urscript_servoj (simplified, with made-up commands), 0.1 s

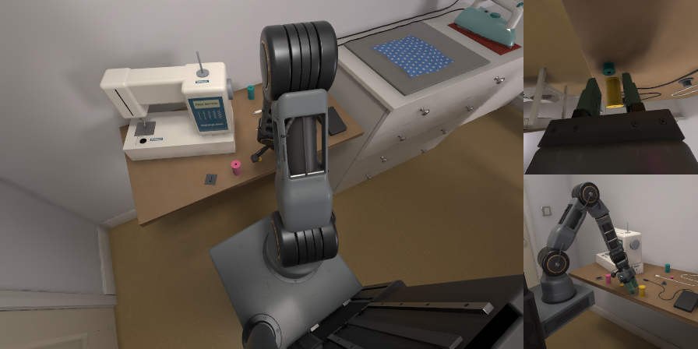R joints 20 29 132 -75 25 135, 377 -199 40, 4 -45 -89, 100 10 0, 36. Torso joints 454. Base. Camera -2 132 705, 44 -26 -86, -51 -86 0
servoj([0.3536, 0.5079, 2.2953, -1.3091, 0.4360, 2.3589])
rq_move(158)
set_torso([0.454])
set_base([0.000, 0.000, 0.0000])

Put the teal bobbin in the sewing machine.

servoj([0.3740, 0.5604, 2.2730, -1.3916, 0.4233, 2.4279])
rq_move(218)
set_base([0.000, 0.000, 0.0001])
